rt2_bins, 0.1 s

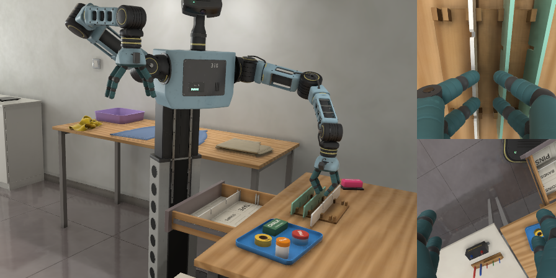R 358 -404 1253, 0 0 -100, 0 100 0, 112, tips 19 -66 131, 19 66 131, -19 66 131, -19 -66 131. L 527 286 900, -2 -1 -100, -88 -48 2, 15, tips 19 16 131, 19 -16 131, -19 -15 131, -19 16 131. Base. Camera 1585 -885 1411, -83 52 -22, 52 85 5

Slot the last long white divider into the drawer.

0 128 128 128 128 128 128 0 128 128 128 128 128 128 128 128 128 128 128 128 128 128 128 128 128 128 221 128 128 128 128 128 128 128 128 128 128 128 128 128 128 128
